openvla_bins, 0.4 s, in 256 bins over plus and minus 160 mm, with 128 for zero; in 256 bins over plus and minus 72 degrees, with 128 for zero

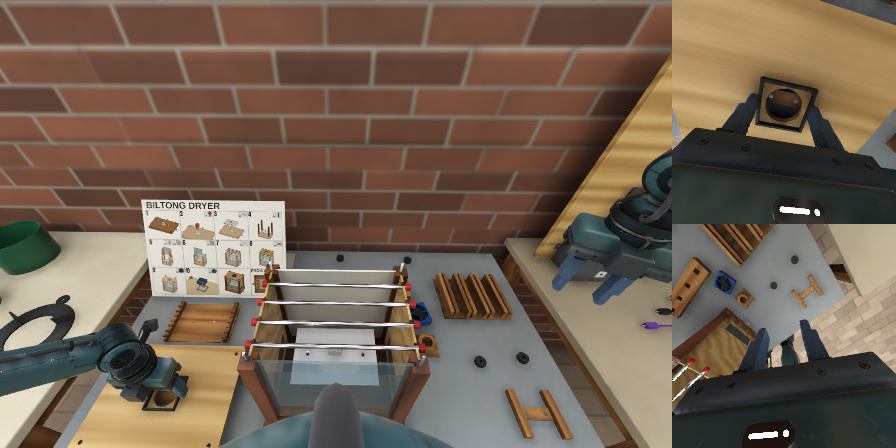R 389 103 426, 0 77 64, 87 31 -37, 44. L -382 373 595, 0 77 64, 100 2 -2, 69. Base. Head 0 40. Camera 711, 0 -77 -64

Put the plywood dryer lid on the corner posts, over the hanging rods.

128 128 128 128 128 128 102 128 119 121 128 128 128 137 128 128 128 128 128
